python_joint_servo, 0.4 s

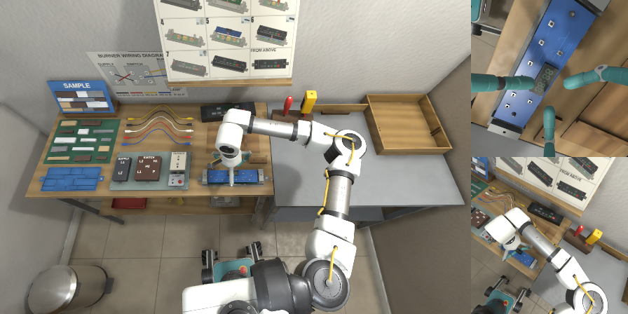R joints 92 34 -87 105 -95 93 -101, 481 -54 45, 5 -3 -100, 99 -13 6, 40, tips 0 -27 168, 23 13 167, -23 13 168. Torso joints 299. Camera 106 -15 953, 43 -6 -90, -15 -99 0
arm.servo_j([1.614, 0.593, -1.517, 1.839, -1.652, 1.625, -1.765])
arm.gripper.move(0.040)
arm.move_thumb(0.000, -0.027, 0.168)
arm.move_index(0.023, 0.013, 0.167)
arm.move_middle(-0.023, 0.013, 0.168)
torso.move(0.299)

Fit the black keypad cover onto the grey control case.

arm.servo_j([1.640, 0.590, -1.498, 1.837, -1.622, 1.653, -1.764])
arm.move_thumb(0.000, -0.026, 0.168)
